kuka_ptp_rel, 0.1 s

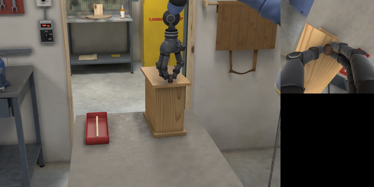R joints 120 31 -113 118 -71 19 135, 655 -98 303, -1 2 -100, 76 65 0, 17, tips 0 -21 175, 15 18 177, -15 19 178. Torso joints 793. Base. Camera 668 1509 797, 8 -94 -34, -100 -8 -1

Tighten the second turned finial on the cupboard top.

GRIP(20.7)
SET_thumb({thumb_x 0.0, thumb_y -1.4, thumb_z 0.2})
SET_index({index_x 0.0, index_y 1.4, index_z 0.1})
SET_middle({middle_x 0.0, middle_y 1.3, middle_z 0.1})
